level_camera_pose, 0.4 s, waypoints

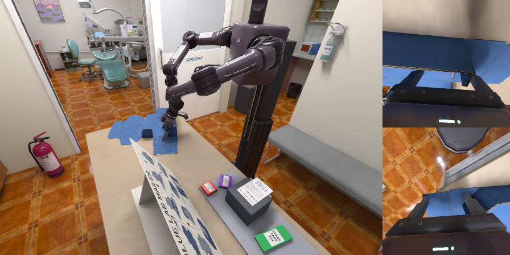R -124 610 1116, 0 100 0, 12 0 -99, 90. L -151 617 837, -38 92 -4, 12 0 -99, 110. Base. Camera 635, 1 57 82, 100 -2 0
R469652529500600500512500401090 L462654459462592496512500401110 B500500500

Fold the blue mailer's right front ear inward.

R466653515500600500512500401090 L462659459463593496512500401110
